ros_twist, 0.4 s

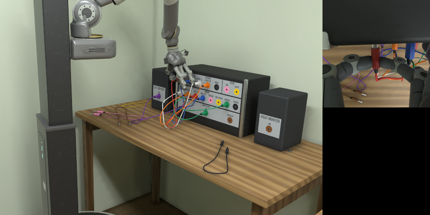R 594 113 217, 22 3 -97, 14 -99 0, 8, tips 0 -18 156, 30 95 176, 0 14 160, -30 94 176. Camera -419 -1528 599, 47 84 -27, 88 -48 3

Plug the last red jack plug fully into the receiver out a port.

twist: {linear: {x: -0.025, y: -0.010, z: 0.025}, angular: {x: 0.02, y: -0.15, z: 0.02}}
gripper: {position: 0.009}
thumb: {thumb_x: 0.000, thumb_y: -0.025, thumb_z: 0.010}
index: {index_x: 0.000, index_y: 0.000, index_z: 0.000}
middle: {middle_x: 0.000, middle_y: 0.043, middle_z: 0.021}
ring: {ring_x: 0.000, ring_y: 0.000, ring_z: 0.000}
